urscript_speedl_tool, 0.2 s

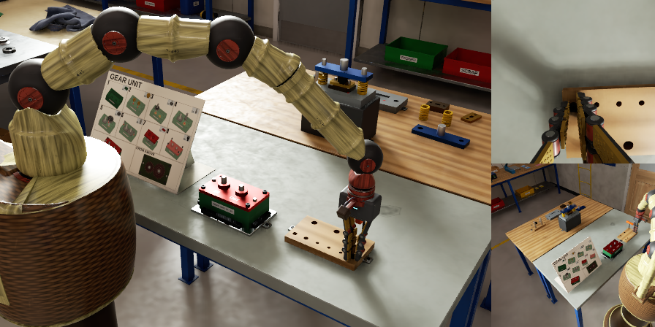R 278 941 1185, 0 100 0, -81 0 59, 10. Base. Camera 981, 0 50 87, 100 0 0

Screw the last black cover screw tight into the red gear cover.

speedl(in_tool([0.000, 0.000, -0.065, 0.00, 0.00, 0.00]), a=5)
rq_move(255)
set_base([0.000, 0.000, 0.00])
